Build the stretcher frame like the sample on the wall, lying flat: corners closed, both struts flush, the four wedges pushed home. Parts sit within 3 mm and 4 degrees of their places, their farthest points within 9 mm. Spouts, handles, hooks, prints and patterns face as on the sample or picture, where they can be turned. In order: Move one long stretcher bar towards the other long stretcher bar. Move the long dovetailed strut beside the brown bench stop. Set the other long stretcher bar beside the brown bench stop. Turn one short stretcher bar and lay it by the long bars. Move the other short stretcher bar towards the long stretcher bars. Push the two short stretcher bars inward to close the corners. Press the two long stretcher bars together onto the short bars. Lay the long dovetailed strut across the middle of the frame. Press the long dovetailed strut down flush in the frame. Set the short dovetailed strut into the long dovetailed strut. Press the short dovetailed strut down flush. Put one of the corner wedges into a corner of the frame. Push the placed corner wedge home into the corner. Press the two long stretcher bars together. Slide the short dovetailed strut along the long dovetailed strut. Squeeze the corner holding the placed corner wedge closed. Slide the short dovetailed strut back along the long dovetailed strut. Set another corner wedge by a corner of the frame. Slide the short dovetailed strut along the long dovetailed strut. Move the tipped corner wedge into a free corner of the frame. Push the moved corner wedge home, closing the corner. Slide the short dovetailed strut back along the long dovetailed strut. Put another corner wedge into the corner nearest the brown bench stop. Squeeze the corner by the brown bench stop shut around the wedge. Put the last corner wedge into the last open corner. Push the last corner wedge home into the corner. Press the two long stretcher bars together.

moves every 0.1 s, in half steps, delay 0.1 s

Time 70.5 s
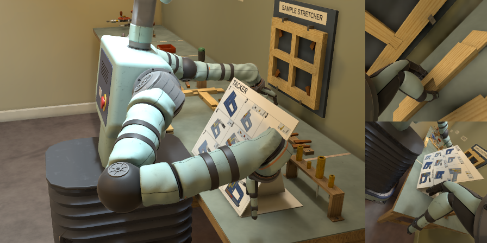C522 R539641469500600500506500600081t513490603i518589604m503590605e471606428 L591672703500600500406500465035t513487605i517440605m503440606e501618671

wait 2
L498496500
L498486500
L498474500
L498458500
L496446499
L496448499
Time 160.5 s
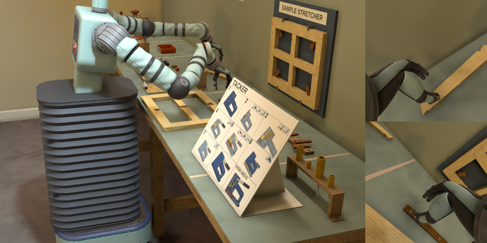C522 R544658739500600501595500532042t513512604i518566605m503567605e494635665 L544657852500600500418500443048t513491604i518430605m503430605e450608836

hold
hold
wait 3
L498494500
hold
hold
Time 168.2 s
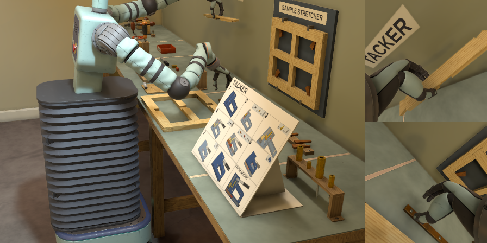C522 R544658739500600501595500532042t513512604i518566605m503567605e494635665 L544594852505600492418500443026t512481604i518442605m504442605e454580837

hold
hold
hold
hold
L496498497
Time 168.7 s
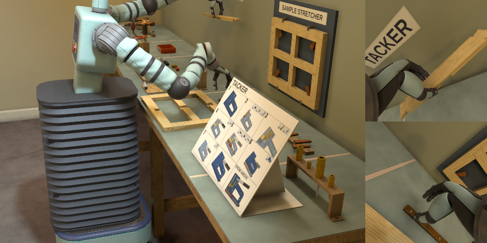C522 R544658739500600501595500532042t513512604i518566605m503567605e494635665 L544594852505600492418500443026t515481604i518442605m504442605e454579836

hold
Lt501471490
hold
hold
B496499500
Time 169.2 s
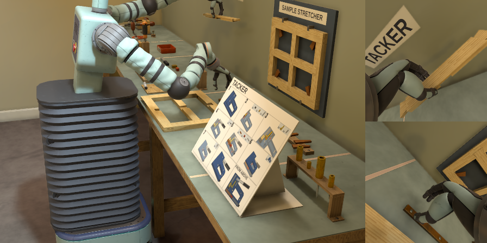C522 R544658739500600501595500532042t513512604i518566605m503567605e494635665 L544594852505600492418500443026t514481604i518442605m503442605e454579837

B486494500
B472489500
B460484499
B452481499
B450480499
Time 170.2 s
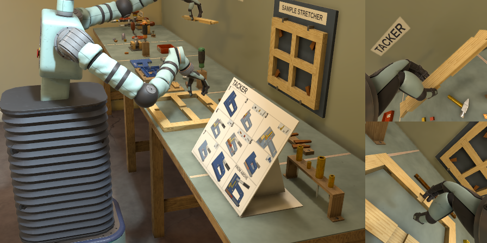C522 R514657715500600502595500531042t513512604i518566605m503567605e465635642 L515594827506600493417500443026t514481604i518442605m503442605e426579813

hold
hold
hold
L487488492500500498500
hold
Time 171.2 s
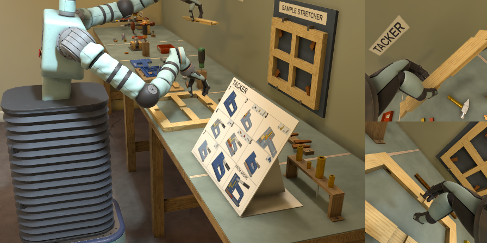C522 R515658716499600501595500531042t513512604i518566605m503567605e465635642 L516595828505600492417500444026t514481604i518442605m503442605e425580814

L462490442502524500500
L455490425502532502500
L448490415502534502500t501472490
R498494498 L446488413502536502500
R498476498 L446488413502538502500
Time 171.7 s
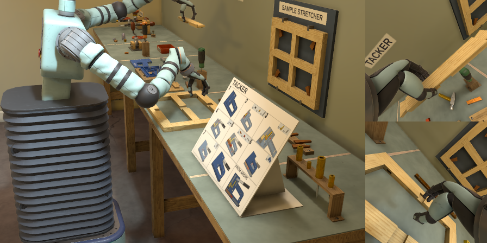C522 R515658716500600501595500531042t513512604i518566605m503567605e465635642 L504593810503600494406501467026t513481604i518442605m503442605e417583821

R497454493500498500500i500501500 L446488413504536503500
R491432480498492500500 L444488411504536503500
R483422461498486500500t500499500m500501500 L446490411502538502500
R473440433498476500500 L448492412502538502500
R466464412500468500500i500501500 L452494412502536500500
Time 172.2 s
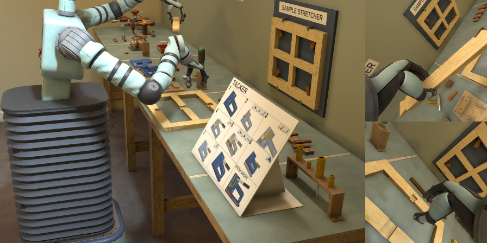C522 R513643710500600501592500539043t513512604i518567605m503567605e468631639 L490591787501600497400501501026t513481604i518442605m503442605e412583824

R462482401500464500500t500499500 L461504411502536500500
R460494399500462500500t500498500i500501500m500501500 L470516413500538502500
R462498399498462502500 L482532414500538502500
R462498401498464502500i500501500e443498409 L496548420500536500500e539550471
R463500408500464502500e437500420 L511560427498534500500e542564464
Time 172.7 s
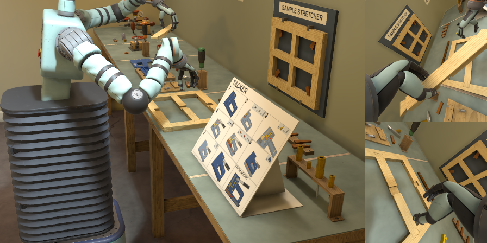C522 R503640683501600500574499568045t513510604i518568605m503568605e458629611 L482597764500600500406500535026t512481604i518442605m503442605e416586822

R462500416500462502500t500499500i500501500m500501500e441496433 L522568433496532501500e540568459
R463498434498462502500 L527574437496530501500e537570455
R464498454498462500500 L529576442498528502500e534568450
R464498481500462500500 L531574444498528500500
R465498501500462502500 L531574444498528500500
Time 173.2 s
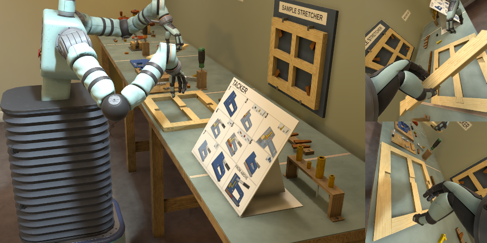C522 R493640666501600500545499589047t513509604i518569605m503569605e443629594 L489617745498600498421500561026t512481604i518442605m503442605e426604811

R468498526500464502500 L533576444498526502500
R469498546500464502500 L533576444498526502500
R469496560500462500500e539508540 L531576444498528500500
R469496570500462500500e543510551 L531574444498528500500
R469496574500464500500e546508555 L533576444498528500500
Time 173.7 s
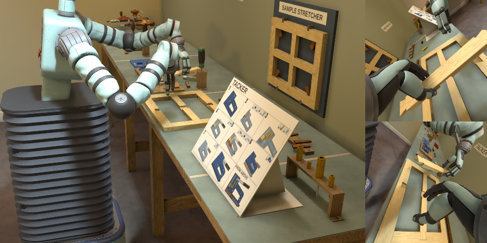C522 R485640677500600500511500599047t513509604i518569605m503569605e448629598 L498639729495600497440500580026t512481604i518442605m503442605e433617795

R469498574500464500500e544508559 L533576444498526500500
R469502574502464500500e541510565 L530572446498526502500
R469508570502464500500e531514565 L527564451498524500500
R475536559500470500500e509530560 L520548462500518500500
R481560546500478500500e489544549 L514530476500512500500
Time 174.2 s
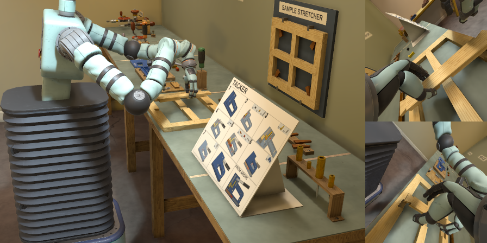C522 R477643696500600500477500597047t513509604i518569605m503569605e459631614 L507660714492600496461500592026t512481604i518442605m503442605e438622773

R486558524502488500500e478544529 L506512489
R493542509 Lt504472490
R495520503 L498494502500500498500
R498504500
R498498500
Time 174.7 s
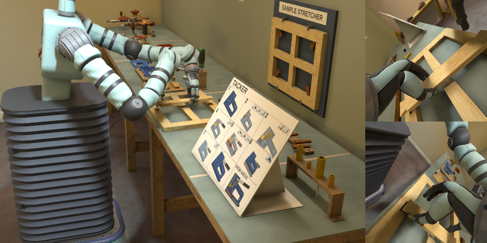C522 R475655701500600500469499595047t513509604i518569605m503569605e455640621 L508663711492600497465500594026t513481604i518442605m503442605e440620766

hold
hold
L496496501
R498496502
R497496504
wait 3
R508506501498498500500t500501500 Lt502474491i499516495m500509497
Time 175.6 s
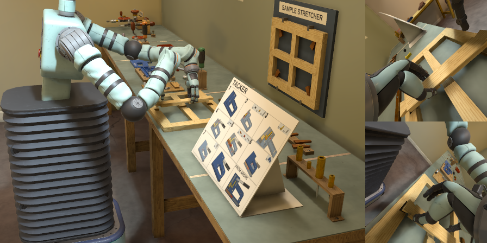C522 R475655701500600500469499595047t513509604i518569605m503569605e455640621 L508663711492600497465500594026t513481604i518442605m503442605e440620766

R516516502498494500500 Lt501476492i499515495
R518522503500494500500t500506500i499497500m500499500 Lt501477493i500514496m500508497
R518526503500494498500t500501500i500499500 Lt501478493
R512524502 Lm500507497
R502518502500498500500 Lt501479494i499513496
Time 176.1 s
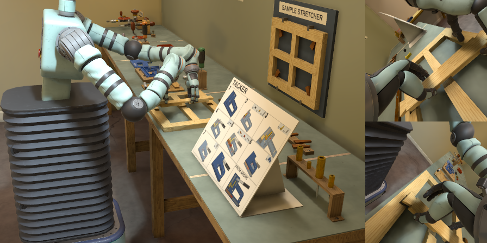C522 R480660701500600500465500594043t513512604i518567605m503569605e455641623 L508663711492600497465500594026t513481604i518442605m503442605e440620766

R498508502
hold
Lt502480494m500507498
Rt500503500i500497500m500498500
Rt500505500i500495500m500496500 Li499512496
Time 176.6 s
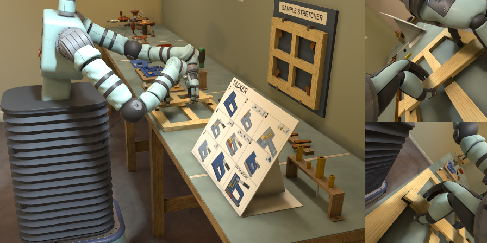C522 R480663701500600500464500593045t513511604i518568605m503568605e454642623 L508663711492600497465500594027t513481604i518442605m503442605e440620766

Rm500496500
Rt500504500i500495500m500496500
Rt500504500i500495500m500496500
Rt500504500i500495500m500496500
Rt500504500i500495500m500496500
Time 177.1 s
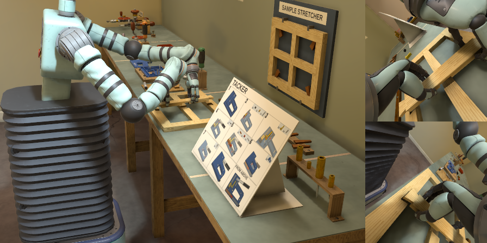C522 R480663701500600500464500593032t513517604i518560605m503562605e454642623 L508663711492600497465500594027t513481604i517442605m503442605e440620766

Rt500499500i499500500m500496501
Rm500496501
Rt500504499i500496499m501500500
Rt501514497i500491498m500498498
Rt502521495i500487497m500496498
Rt502522494i499486496m500494498
hold
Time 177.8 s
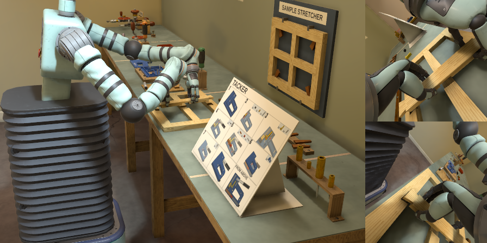C522 R480663701500600500464500593028t513518604i518558605m504559605e454642623 L508663711492600497465500594027t513481604i517442605m503442605e440620766

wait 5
Lt501480494m501507498
R498498502 L498498502
R497506504500504498500 L498504502500504500500
R497514506500506498500 L496510499500506500500
R497514506500506500500 L496512499500506500500
R497510506500506500500e490512511 L498510500500506500500
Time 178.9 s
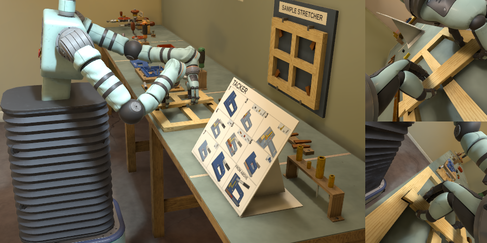C522 R480665702500600500467500594027t513519604i517558605m503559605e452644624 L508665711492600497468500595027t512481604i517442605m503442605e440620765

R497504504e493510509
L496498501
hold
hold
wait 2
L495494503
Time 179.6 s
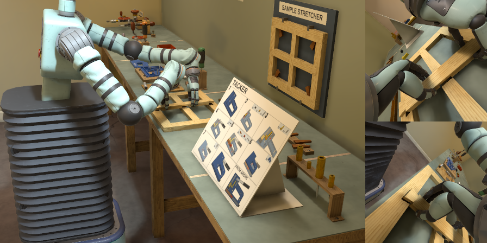C522 R480667703500600500469500595027t513519604i517558605m503559605e451645625 L509667711492600497470500595027t513481604i517442605m503442605e440620764

hold
hold
hold
R498494502498500500500 L495494503
R498492502498500502500 L497494504500500502500
L498494502
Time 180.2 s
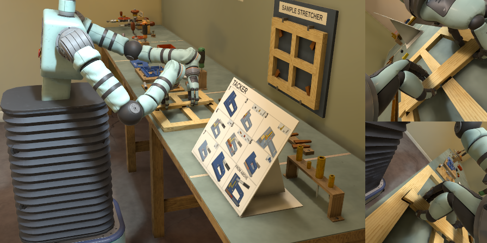C522 R480666703500600500469500595027t513519604i517558605m504559605e451645625 L508666712492600497470500595027t513481604i517442605m503442605e440620764

R498494500500500502500 L496494499500500502500
hold
R498496500500502502500 L496498501500502502500
hold
L496496499
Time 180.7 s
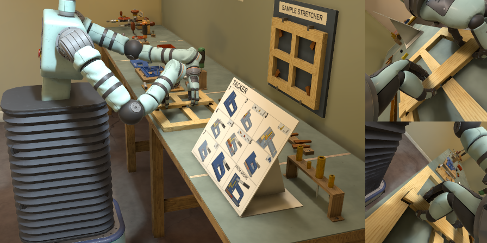C522 R480666703498600500469500595027t512519604i517558605m504559605e452644625 L508666712490599497470500595027t513481604i517442605m503442605e441619763

hold
hold
R498498502
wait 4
R496498499
R496502499498500502500 L496500501
R498506502 L496506501500500502500
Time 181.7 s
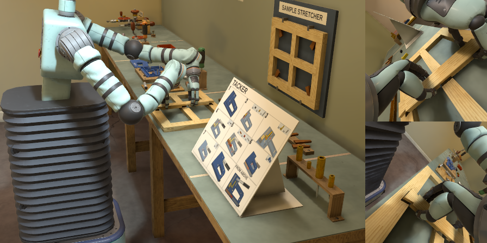C522 R480666703498600500469500595027t513519604i517558605m504559605e452644625 L508666711490599497470500595027t513481604i517442605m503442605e441619763

R498508502 L496508501
R498510500 L496508501
R498512500 L496510501t500480495i500513497
R498514500 L498508502
L498508502
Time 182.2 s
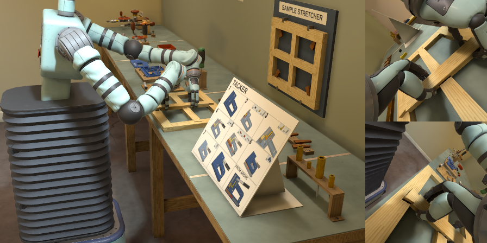C522 R480667703497600499469500595027t512519604i517558605m504559605e452645625 L508668711489599497470500595027t513481604i517442605m503442605e441619761

hold
hold
L496504501
hold
hold
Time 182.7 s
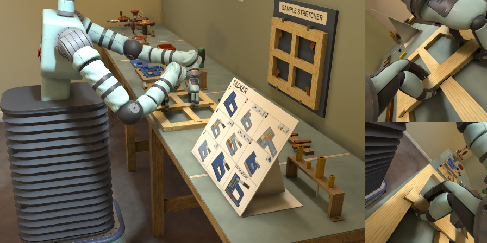C522 R480669703497600499469500595027t512519604i517558605m504559605e451645625 L508669711489599497470500595027t513481604i518442605m503442605e441619761

R498500502
Rt503523493i500484495m500492497 Lt501477492i500515495m500508498
R498506500t504528491i500481494m500491497 L496504501t501473490i500518494m500509497
R498510500t504528490i500480493 L496508501t502472490m500510497
R498512502 L496510501
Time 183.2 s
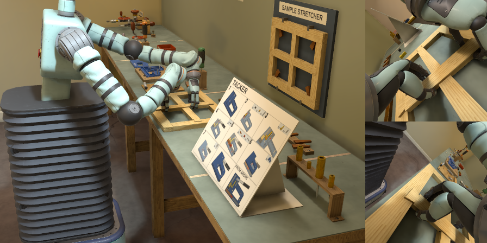C522 R480670703497600499469500595027t512519604i517558605m503559605e451646625 L508670711489599497470500595026t513481604i519442605m503442605e441619761

R498514502t504528490m500491497 L496512501i498518494
R498512500 L496514501
R498510500 L495514503
R500510500
hold
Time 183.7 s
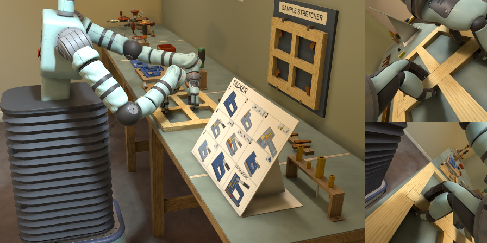C522 R480672703497600499469500595026t513520604i518558605m503558604e450646626 L508672711489599496470500595026t513481604i518442605m503442605e441619759

hold
R498504500 L498504502
R498500500t502522494i499485496m500493498 L498500502t501478493i500514496m501507498
Rt501508499i500495499m500498500 Lt500492498i500505499m500502499
Rt500499500i500501500m500501500 Lt500501500i500499500m500499500
Rt500499500i500501500m500501500 Lt500501500i499498500
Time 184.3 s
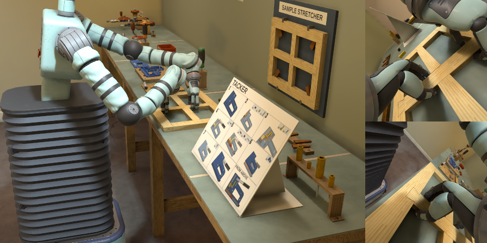C522 R480672703497600499469500595027t513519604i518558605m503559605e450646625 L509672711489599496470500595027t513482604i519442605m503442605e441619759

Rt500499500i500502500m500502500 L495500503t500501500i500498500m500498500
Rt500498500i500502500m500502500 L495498503500500498500t500502500i500498500m500498500
Rt500494500i500505500m500506500 Lt500506500i500495500m500494500
R498496502i500506500m500507500 L494496501i500493500m500493500
Rm500504500 Lt500504500i500495500m500495500
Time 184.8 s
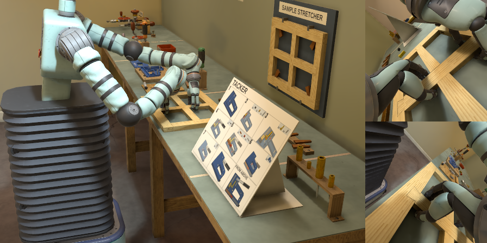C522 R480672702497600499469500595033t513516605i518561605m503562605e450647625 L509672712490599497470500595033t513484604i518439605m503439605e440620760

Ri500502500 Lt500501500
Lm501500500
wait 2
Rt500501500
R498494502 L496494501
R498480502 L496480501
R498464500e510490501 L496464501
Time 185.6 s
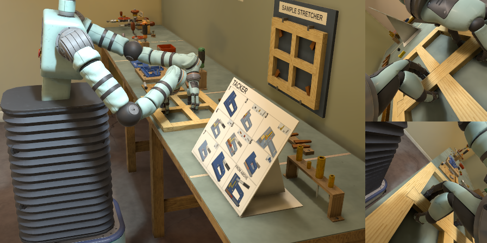C522 R480672703497600499469500595042t513512604i518566605m503567605e450646625 L508672711490599497470500595043t513488604i518433605m504433605e440620760

R498454500500500498500e516484500 L496452501
R496448501e525478496 L496446501
R498450502e525476496 L496450501
R498458502e520480499 L496460501
R498476500 L498474502
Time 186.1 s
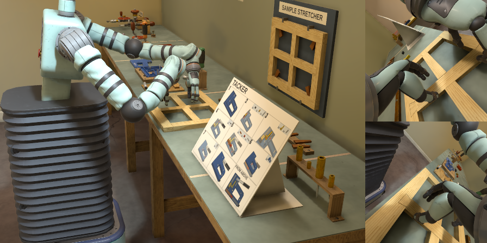C522 R480660703498600499470500595042t513512604i518566605m503567605e455642624 L508660711490599497470500595043t513488604i518433605m504433605e441618764

hold
hold
hold
hold
R501482492500504500500 L495488518
R505462479500510500500 L497478536500500498500
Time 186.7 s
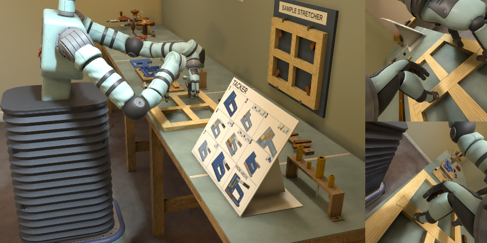C522 R480658702498600499469500595042t513512604i518566605m503567605e456640624 L508658711490599497470500595043t513488604i518433605m504433605e442617765

R509442465500514500500 L498468554501502496500
R513426453500518500500 L498458570499502496500
R516416448500520498500e515450454 L496452580499500496500
R516414448500520498500e511448455 L496450584501500496500
R516414448500520500500e509440455 L497450587501500496500
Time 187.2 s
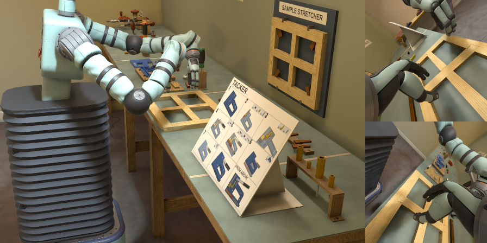C522 R484641692498600500484500599042t513512604i518566605m503567605e459630613 L509649727493600497471501596043t513488604i518433605m504433605e440616777

R516414446500520500500e507436454 L498450585501500494500
R516414446500520500500e504436456 L498450585501502494500
R516414446500522500500e500434460 L498450585501502496500
R516412446500522500500e495432463 L498452581501500496500
R516412446498520498500e493432467 L497456572501500496500
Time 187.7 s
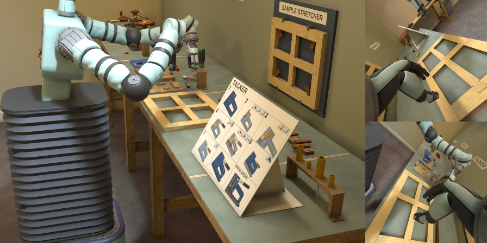C522 R489618677499600501504499600042t513512604i518566605m503567605e460612600 L509636751498600497472502596043t513488604i518433605m504433605e437610791

R514418447498520498500e490436470 L498464554
R513424453500518500500e489442476 L499476536500500498500
R511442463500514500500e492456485 L497488518
R507460477500510500500e495470491
R502480488e500486498 L498498502
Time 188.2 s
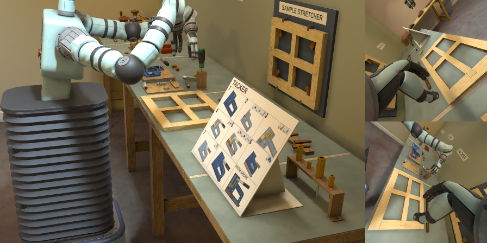C522 R493597663500600501521499598042t513512604i518566605m503567605e456595591 L510628764501600497472503596043t513488604i518433605m504433605e436605796

R498490498e502496502
Re503502505
hold
hold
hold
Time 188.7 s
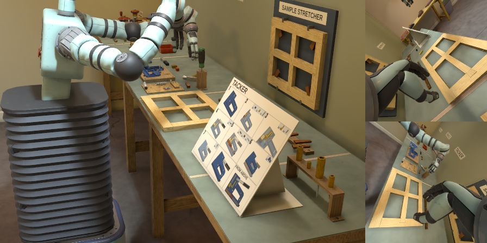C522 R493595662500600501523499597042t513512604i518566605m503567605e456593591 L510628764501600497472503596043t513488604i518433605m504433605e436605796

B500498500
B502493500
B505487500
R501500494 B508480500
R503502492500500500500 B510472501
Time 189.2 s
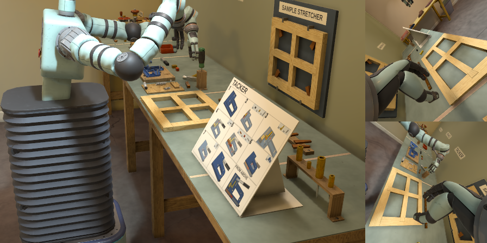C522 R494595660500600500523500597042t513512604i518566605m503567605e458593588 L511628762501600497472503596043t513488604i518433605m504433605e438605793

B512465501
B514460500
B516454500
B518449501
B520445501
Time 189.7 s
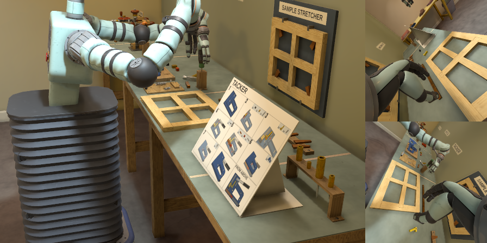C522 R508595643500600500523500597042t513512604i518566605m503567605e470594571 L524628745501600497472503596043t513488604i518433605m504433605e450605776

R500498498 B521442501
B522438501
B523436501
B523434501
B523434500
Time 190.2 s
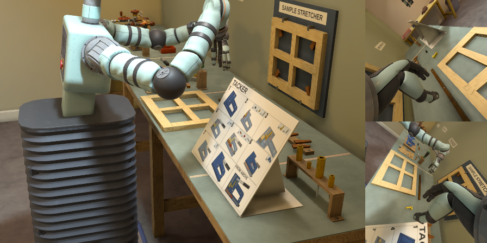C522 R529595615500600500522500598042t513512604i518566605m503567605e492593543 L544628717501600497471503596043t513488604i518433605m504433605e471605748

B523434500
B523435501
B523437501
B522439501
B521442501
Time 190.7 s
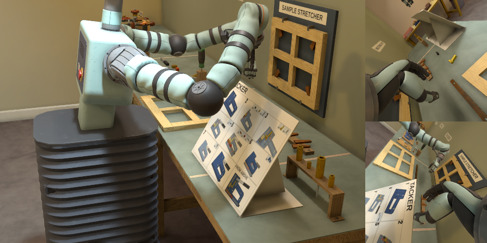C522 R552595584500600500522500598042t513512604i518566605m503567605e515593513 L567628686501600497471503596043t513488604i518433605m504433605e493605718

B519446501
B517451500
B516456500
B514461501
B512467501
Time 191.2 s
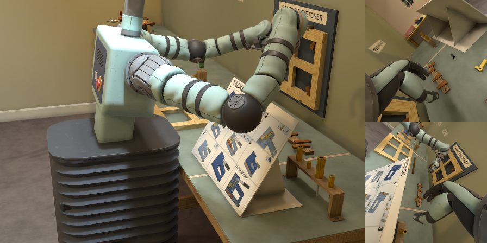C522 R570595559500600500522500598042t513512604i518566605m503567605e534593488 L586628662501600497471503596043t513488604i518433605m504433605e512605694

B509474500
B507481500
B504488500
hold
hold
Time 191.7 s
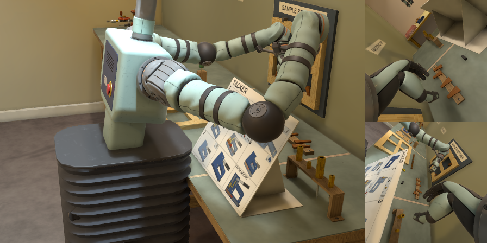C522 R579595548500600500522500598042t513512604i518566605m503567605e542593477 L594628651500600497471503596043t513488604i518433605m504433605e520605683

hold
hold
hold
L501518496t500499500
L499540494t500494500i499504500m500502500
